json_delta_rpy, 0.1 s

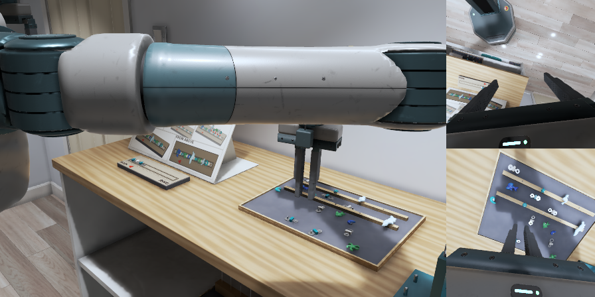R 515 -495 55, 0 1 -100, -18 -98 -1, 19. L 502 285 303, 0 0 -100, 0 100 0, 128. Base. Camera -302 -592 456, 88 32 -34, 34 -94 -1

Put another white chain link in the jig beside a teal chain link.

{"right": {"position": {"x": 3.8, "y": -6.4, "z": -4.0}, "rotation": {"roll": 0.0, "pitch": 0.0, "yaw": -2.3}}}
